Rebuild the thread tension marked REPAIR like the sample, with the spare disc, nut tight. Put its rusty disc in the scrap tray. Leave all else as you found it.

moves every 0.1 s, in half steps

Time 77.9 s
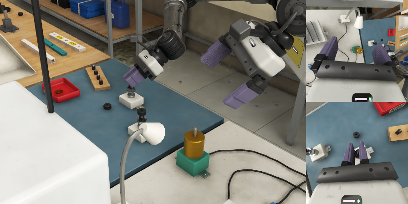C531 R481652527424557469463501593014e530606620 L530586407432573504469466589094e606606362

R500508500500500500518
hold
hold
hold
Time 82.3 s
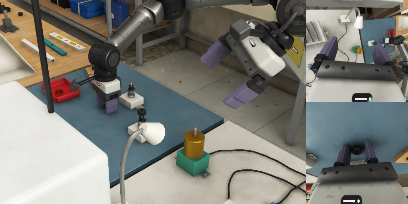C531 R464672519500600500442500582040e515601578 L530586407432573504469466589094e606606362

hold
R500500500500500500494
R500500500500500500494
R500500500500500500494
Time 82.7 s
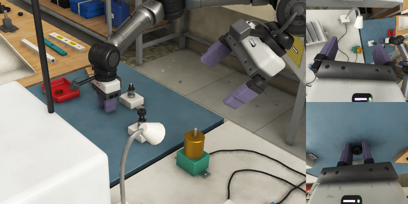C531 R464672519500600500442500582025e515601578 L530586407432573504469466589094e606606362

R500500500500500500494
R500500500500500500494
hold
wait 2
R500492500
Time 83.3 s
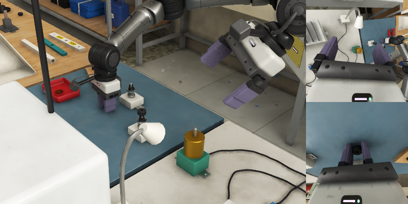C531 R464672519500600500442500582025e515601578 L530586407432573504469466589094e606606362

R500482500
R500464500e496470504
R501448501500498500500e496462510
R501428501500494500500
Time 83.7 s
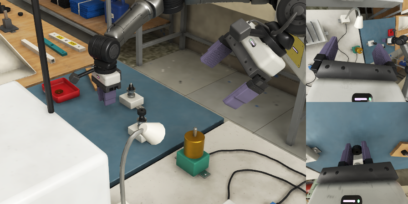C531 R465663519500600500441500581025e515596580 L530586407432573504469466589094e606606362

R507418504500490500500
R522422511500486500500
R541438520500482500500
R561462530501480499500e511466560
